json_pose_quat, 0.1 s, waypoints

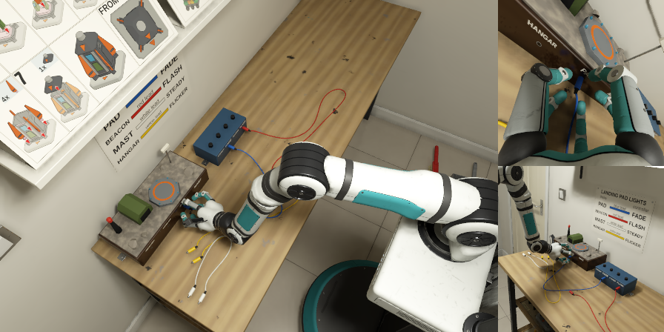R 758 155 56, 88 -7 -46, -14 -98 -10, 53, tips 0 -36 147, 31 -10 146, 19 27 146, -20 28 146, -32 -10 146. Base. Camera 264 502 1190, 31 -44 -84, -85 -52 -4
{"arm": {"position": [0.758, 0.155, 0.056], "rotation": [0.009, -0.851, 0.087, -0.518], "gripper": 0.053, "thumb": [0.000, -0.036, 0.147], "index": [0.031, -0.010, 0.146], "middle": [0.019, 0.027, 0.146], "ring": [-0.020, 0.028, 0.146], "little": [-0.032, -0.010, 0.146]}, "base": [0.000, 0.000, 0.000]}

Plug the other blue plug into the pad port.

{"arm": {"position": [0.752, 0.157, 0.060], "rotation": [0.009, -0.853, 0.087, -0.515], "gripper": 0.062, "thumb": [0.000, -0.037, 0.147], "index": [0.036, -0.012, 0.146], "middle": [0.022, 0.030, 0.146], "ring": [-0.023, 0.032, 0.146], "little": [-0.037, -0.012, 0.147]}, "base": [-0.001, 0.000, 0.001]}
